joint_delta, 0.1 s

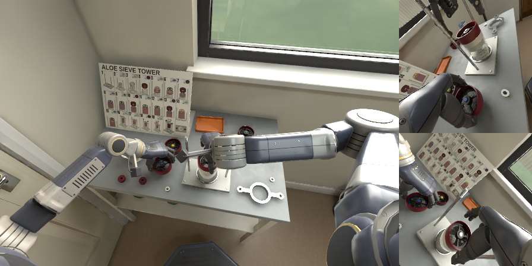R joints 34 75 -104 119 33 -82 87, 419 -64 155, 0 1 -100, 100 8 0, 92, tips 15 -7 124, 24 100 125, 6 100 125, -10 41 66, -21 39 60. L joints 56 48 -91 90 68 -58 -36, 463 114 47, 0 0 -100, -43 90 0, 70, tips 15 -4 125, 24 -89 125, 6 -90 126, -10 -43 56, -22 -42 51. Torso joints 608. Base. Head -5 52. Camera 109 -6 683, 62 -6 -79, -9 -100 0

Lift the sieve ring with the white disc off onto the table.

R502500499501499501500501t500499500i500500500m500501500r500500499l500500500 L500500500500500500500485t501490500i499505500m500505500r500500499l501501501 B500500500
